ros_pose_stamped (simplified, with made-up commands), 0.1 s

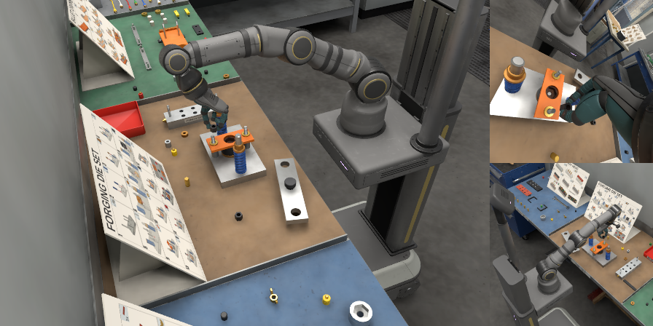R 522 -2 136, 15 -8 -98, -86 47 -17, 6, tips 13 26 104, 13 51 105, 5 38 52. Base. Camera 707 864 825, -21 -70 -69, -94 34 -5
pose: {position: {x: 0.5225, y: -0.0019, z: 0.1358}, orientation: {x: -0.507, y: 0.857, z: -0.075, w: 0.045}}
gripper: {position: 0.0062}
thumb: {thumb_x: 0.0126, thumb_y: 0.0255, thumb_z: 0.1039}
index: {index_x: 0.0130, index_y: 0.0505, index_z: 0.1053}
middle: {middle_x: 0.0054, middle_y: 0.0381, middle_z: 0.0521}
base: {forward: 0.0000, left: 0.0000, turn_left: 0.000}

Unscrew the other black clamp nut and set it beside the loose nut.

pose: {position: {x: 0.4932, y: 0.0366, z: 0.1742}, orientation: {x: -0.447, y: 0.890, z: -0.078, w: 0.040}}
gripper: {position: 0.0000}
thumb: {thumb_x: 0.0135, thumb_y: 0.0347, thumb_z: 0.1014}
index: {index_x: 0.0149, index_y: 0.0397, index_z: 0.1014}
middle: {middle_x: 0.0054, middle_y: 0.0382, middle_z: 0.0521}
